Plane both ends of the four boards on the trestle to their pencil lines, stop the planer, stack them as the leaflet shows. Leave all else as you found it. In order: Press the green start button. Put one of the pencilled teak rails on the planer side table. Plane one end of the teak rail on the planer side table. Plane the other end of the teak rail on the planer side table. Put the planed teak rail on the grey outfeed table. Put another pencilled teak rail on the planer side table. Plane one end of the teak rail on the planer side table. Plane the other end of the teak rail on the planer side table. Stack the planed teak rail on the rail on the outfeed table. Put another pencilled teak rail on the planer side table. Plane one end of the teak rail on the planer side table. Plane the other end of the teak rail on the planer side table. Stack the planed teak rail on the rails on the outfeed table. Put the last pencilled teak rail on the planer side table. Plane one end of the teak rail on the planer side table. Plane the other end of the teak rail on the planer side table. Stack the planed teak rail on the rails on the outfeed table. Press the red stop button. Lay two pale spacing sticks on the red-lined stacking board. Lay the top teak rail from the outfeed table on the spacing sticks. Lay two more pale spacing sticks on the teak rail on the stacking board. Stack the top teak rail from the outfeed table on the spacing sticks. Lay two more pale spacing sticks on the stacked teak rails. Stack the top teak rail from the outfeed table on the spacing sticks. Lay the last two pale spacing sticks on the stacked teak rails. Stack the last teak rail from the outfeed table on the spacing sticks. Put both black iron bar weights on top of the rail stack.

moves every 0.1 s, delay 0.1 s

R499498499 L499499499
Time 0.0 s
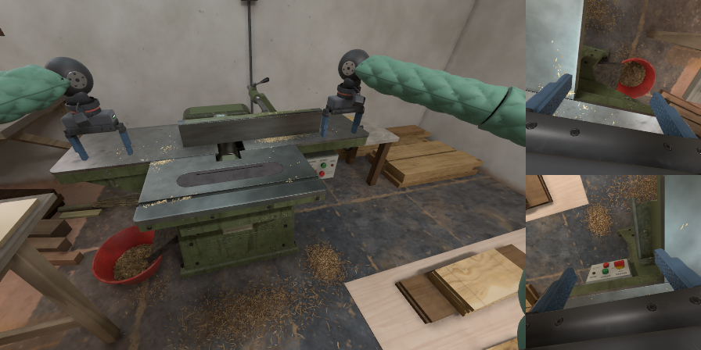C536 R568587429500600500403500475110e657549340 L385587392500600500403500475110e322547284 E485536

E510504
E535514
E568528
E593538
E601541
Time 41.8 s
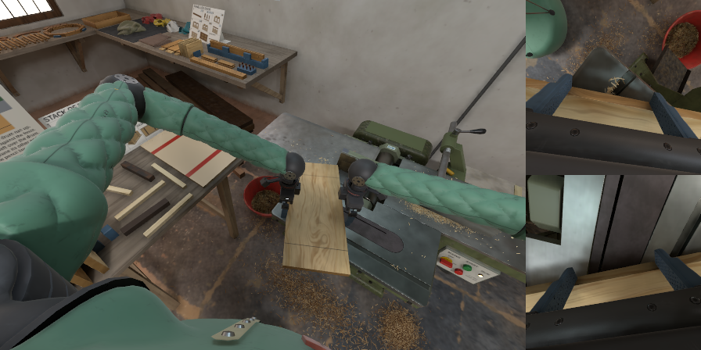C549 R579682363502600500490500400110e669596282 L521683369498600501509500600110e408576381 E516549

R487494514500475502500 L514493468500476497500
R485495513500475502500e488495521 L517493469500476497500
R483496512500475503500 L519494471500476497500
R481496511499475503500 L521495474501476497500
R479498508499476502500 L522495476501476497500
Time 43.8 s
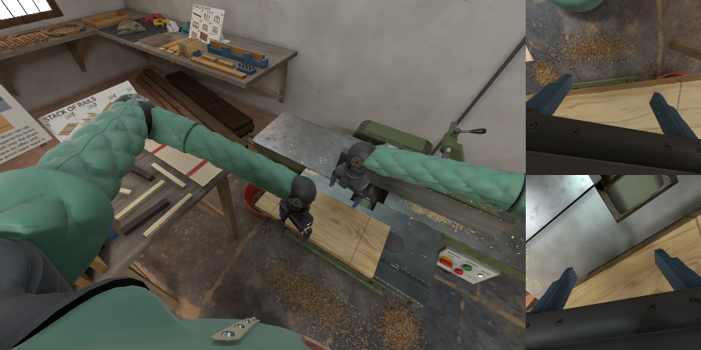C549 R580677375500600500549501413110e668588289 L525678344500600500452500588110e410585379 E516549

R508499457499539500500 L490498541500539500500e494472504
R501498456499540500500 L498498543500540500500
R495498457500539500500 L503498542500539500500
R488498459500538500500e505510483 L509497540501538500500
R483498459499539500500 L515497540501540500500
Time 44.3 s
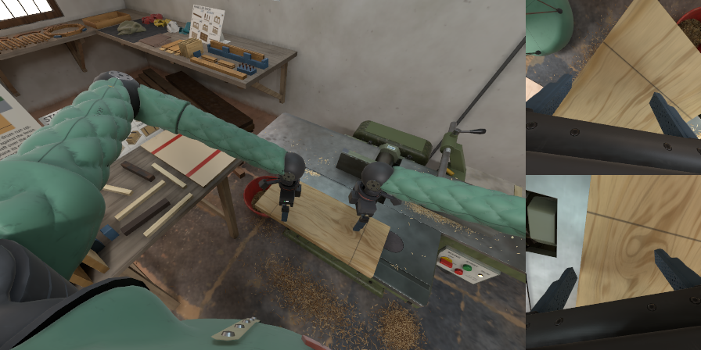C549 R583677352500600501478501403110e676592272 L522677367500600499522501597110e406572381 E516549

R477498462499540500500 L522498536500540500500e529490508
R471498466499540500500 L527498533500539500500e534492508
R466498472500539500500 L531497527501539500500e537496507
R463498475500539500500 L534498523501540500500e540500506
R461498482500538500500 L537497517501539499500e542501505
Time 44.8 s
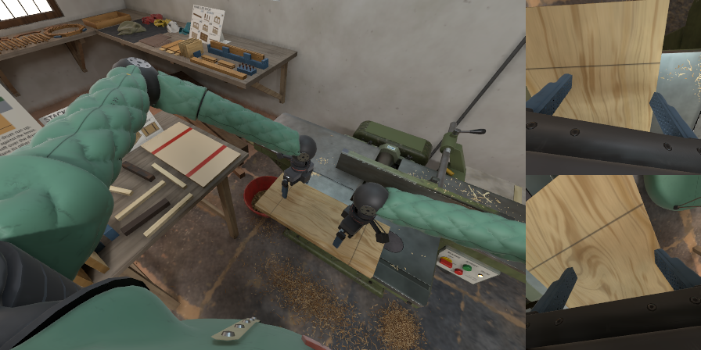C549 R570677333500600500417500444110e675601267 L535677386499600499583501556110e421566385 E516549

R457498487499539500500 L540497511500539499500e545502504
R455498493499540500500 L542497505500539500500e545505502
R455497499500540500500 L543497499501539500500e545506500
R457498506500539500500 L541497491501539499500e544504499
R459498511500537500500 L539497487500538499500e542505498
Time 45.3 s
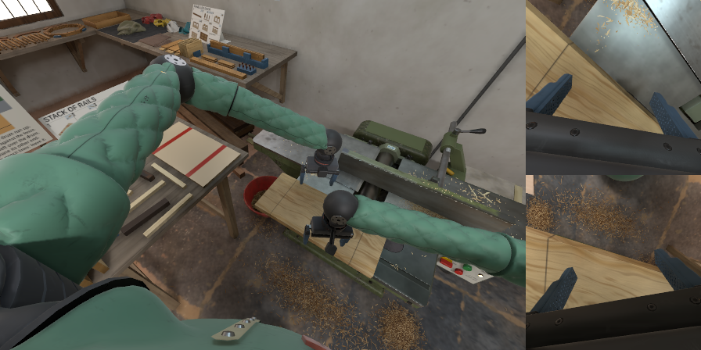C549 R548676328500600500401500514110e661619276 L557677391499600499599501486110e443566387 E516549

R469498511500529500500 L528498487500529500500e532507497
R478498510501521500500 L519497488500521500500e523507497
R488498505501511500500 L509498493501511499500e512506498
Le505506499
hold
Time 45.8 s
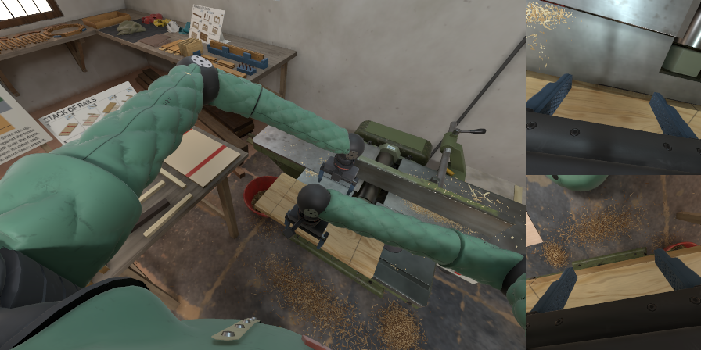C549 R533676333500600500419500559110e647631283 L571676385499600500581500441110e457566386 E516549

hold
L499498499
hold
L498498499
L498497499
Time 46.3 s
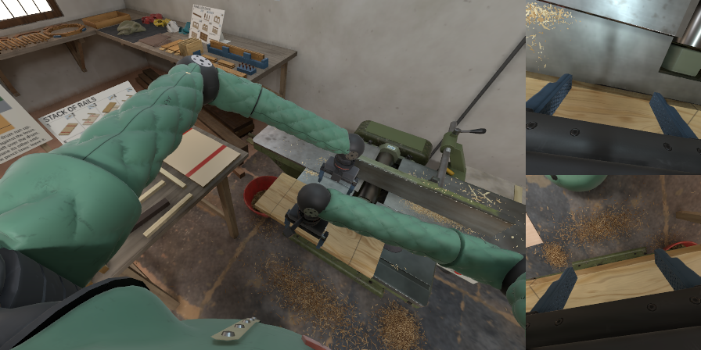C549 R533675333500600500419500559110e647631283 L571676385500600500581500441110e457566386 E516549

hold
hold
hold
hold
hold
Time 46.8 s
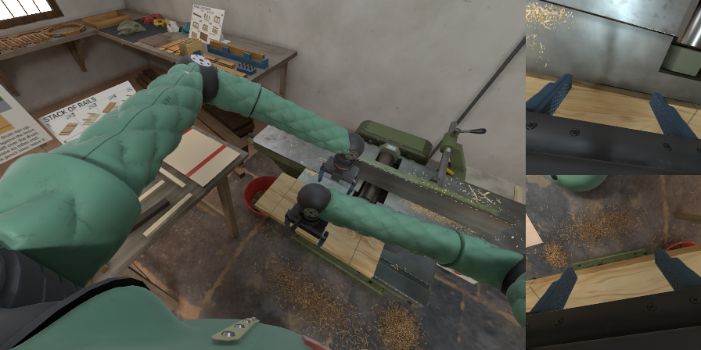C549 R533675333500600500419500559110e647631283 L571675385500600500581500441110e456565386 E516549

hold
hold
R503508497 L502507497
R506518496500499500500 L504517495500499500500
R506525498 L503525493
